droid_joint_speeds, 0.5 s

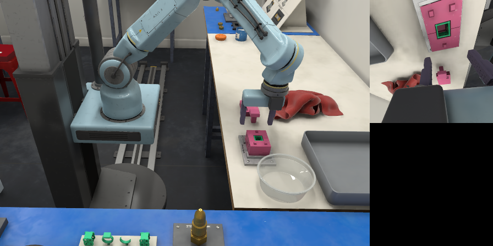R joints 4 39 -43 91 8 73 15, 523 -281 76, -1 -1 -100, -100 0 1, 65. Torso joints 377. Camera 297 -1022 583, 0 82 -58, 100 2 2

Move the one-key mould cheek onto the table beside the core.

[0.10, 0.05, 0.02, -0.07, 0.01, 0.02, -0.06, 0.10, 0.000]
